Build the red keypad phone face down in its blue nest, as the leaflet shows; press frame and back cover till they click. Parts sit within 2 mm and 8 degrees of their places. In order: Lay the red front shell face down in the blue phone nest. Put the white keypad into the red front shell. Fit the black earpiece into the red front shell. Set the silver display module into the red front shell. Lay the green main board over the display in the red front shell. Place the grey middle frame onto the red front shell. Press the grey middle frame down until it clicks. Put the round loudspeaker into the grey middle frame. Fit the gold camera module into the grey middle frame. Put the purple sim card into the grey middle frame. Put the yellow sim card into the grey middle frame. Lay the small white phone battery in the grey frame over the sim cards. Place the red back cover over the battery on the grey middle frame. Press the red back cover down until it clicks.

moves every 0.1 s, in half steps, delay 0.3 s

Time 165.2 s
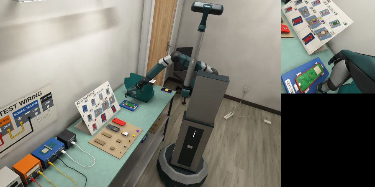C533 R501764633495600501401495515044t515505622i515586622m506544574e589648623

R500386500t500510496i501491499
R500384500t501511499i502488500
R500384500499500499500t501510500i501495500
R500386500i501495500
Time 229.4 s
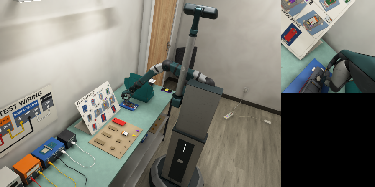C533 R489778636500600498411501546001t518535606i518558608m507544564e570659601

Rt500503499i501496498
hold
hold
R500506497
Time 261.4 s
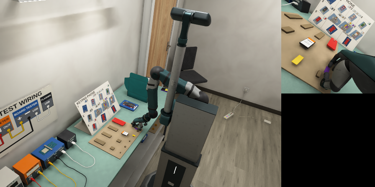C533 R519790549494599490416500555011t518529605i518566607m506544571e543650544

R500482500i500498500
R500476500
R500474500
R500476500
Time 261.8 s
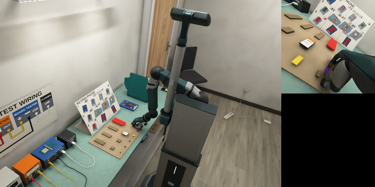C533 R519789549494599490416501555010t518529606i518565607m506544568e544649544

R501482499m500500501
R501490499
R500496500
hold
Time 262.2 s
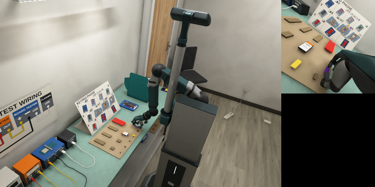C533 R519784549494599490416500555010t518529606i517565608m506544567e545644543

hold
R496488501
R487472504
R479452507500498500500
R472434508
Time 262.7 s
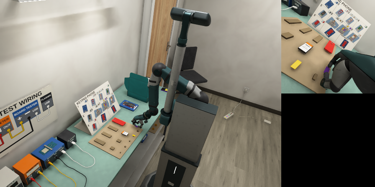C533 R519783549494599490416501555010t518529606i517565608m506544568e546643543

R463418511500498500500
R459410512
R457406514500498500500
R456404512
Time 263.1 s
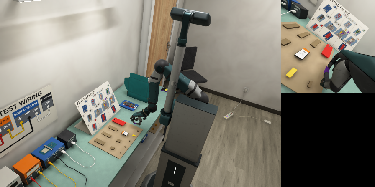C533 R515774551494599490416500554010t518529606i517565608m506544568e550634541

R456404512500498500500
R456404512
R457404514500498500500
R459406512
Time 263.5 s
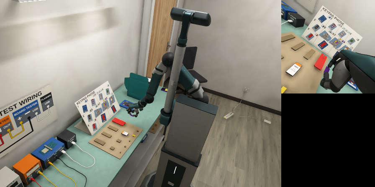C533 R506754553494599490415500553010t518529606i517565608m506544568e560618536

R459410512
R460414511500498500500
R467430510
R476448507
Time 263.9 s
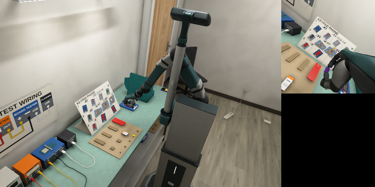C533 R497734556494599490415500552010t518529606i517565608m506544568e570608531

R484468504
R490480501
R496490501
R500496500
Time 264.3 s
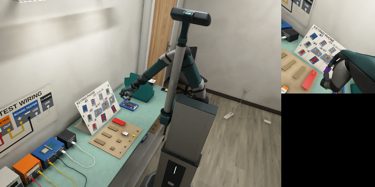C533 R490719558495599491414500551010t518529606i517565608m506544568e576604528

hold
hold
hold
B505500500
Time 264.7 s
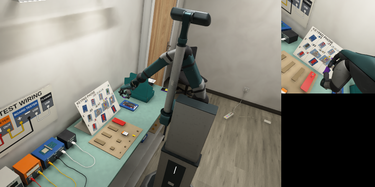C533 R489717559495599490414500551010t518529606i517565608m506544568e577603528

B515500500
B526500499
B536500499
B546500499
B554500499
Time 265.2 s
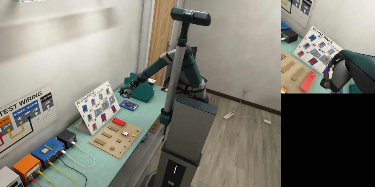C533 R490717560495599491414500551010t518529606i517565608m506544568e578603530

B560500498
B565500498
B569500498
B570500498
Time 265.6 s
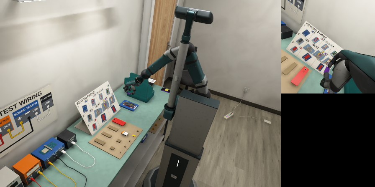C533 R499717577495599491414500552010t518529606i517565608m506544568e587603546

B570500498
B568500498
B563500498
B557500498
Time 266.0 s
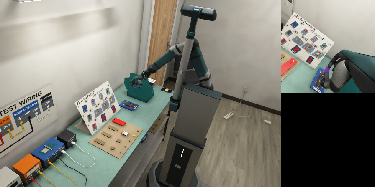C533 R513717602494599490415500552010t518529606i517565608m506544568e600603571

B551500498
B542500498
B532500499
B522500500
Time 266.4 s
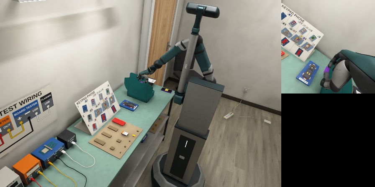C533 R526717627494599490415500553010t518529606i517565608m506544568e613603594

B511500500
B503500507
B500500522
B500500536
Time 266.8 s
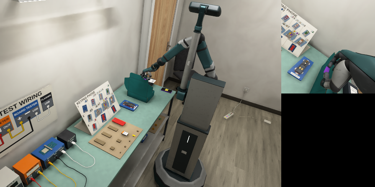C533 R533717640494599490415500553010t518529606i517565608m506544568e620603607

R500500500 B499500538
R500500500 B499500526
hold
R501500501
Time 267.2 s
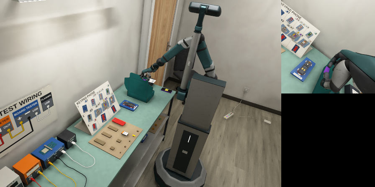C533 R530717634495599490412500548010t518529606i517565608m506544568e619603606

hold
hold
hold
hold
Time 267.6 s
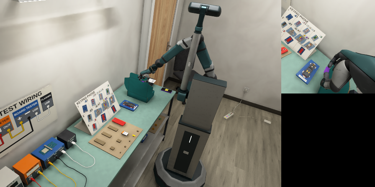C533 R527717628495599490410500544010t518529606i517565608m506544568e617603604

hold
R496512501
R489528500
R482548501
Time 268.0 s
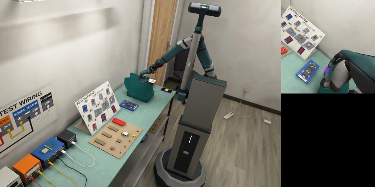C533 R527717628495599490410500544010t518529606i517565608m506544568e617603604

R475566503
R469580502
R466592502500498500500
R463596502
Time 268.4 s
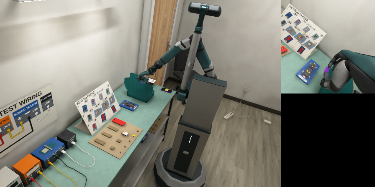C533 R525722628495599490410500544010t518529606i517565608m506544568e613606606

R462598504
R463596505
R465596504i501497499
R465596504t500503500m500500499
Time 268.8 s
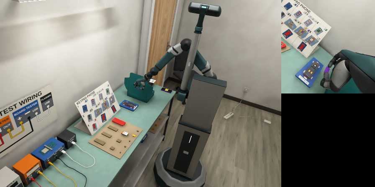C533 R518741629496599489410501543010t518529606i517565608m506544568e599619609

R465594504500500503500
R469586502t500503499
R477574503
R487556501500500500500
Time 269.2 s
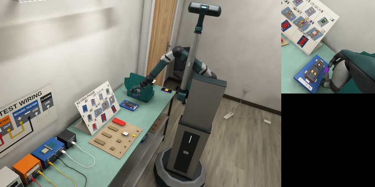C533 R510761630496599489410501543010t518529606i518565608m506544568e587636612

R496538501
R500522500i500497499
R500512500t500502499
hold
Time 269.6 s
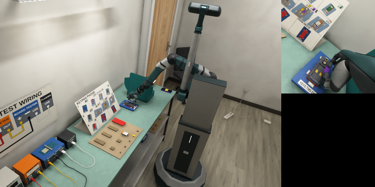C533 R505777630496599489410501543010t517529607i518565608m506544567e581651614

Rm500500501
Ri500498499
hold
R501500499
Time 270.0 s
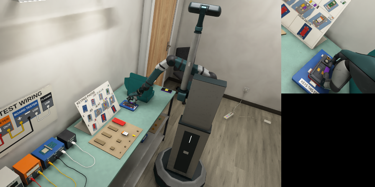C533 R505780630496599489410501543010t517529607i518565608m506544567e580654614

R501504496
R503510494499500501500
R503512494
R501512496
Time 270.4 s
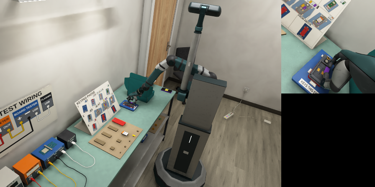C533 R505780630496599489410501543010t517529607i518565608m506544568e580654614

R500508497
R500506500
hold
hold
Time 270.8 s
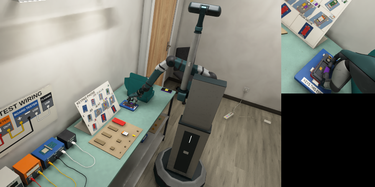C533 R505783629495599488410501543010t517529607i518565608m506544568e579655614

hold
Rt500501500i500499500
Rt499500500i500499500
Rt500498500i500502500
Rt500496500i500504500
hold
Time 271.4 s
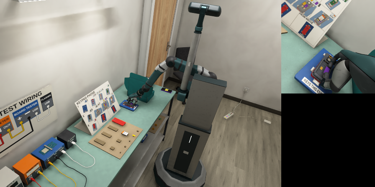C533 R505783629495599488410501543010t517529607i518565608m506544568e579656614

Rt500498500m500500503
Rm500500505
Rm500500505
R501496499
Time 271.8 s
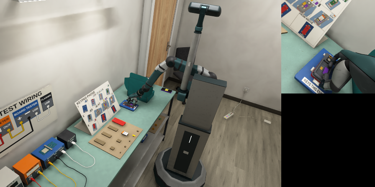C533 R505783629495599488410501543015t517526607i517568608m506544568e579656614

R501488499m500500502
R503480503
R504474507500502500500
R506472511
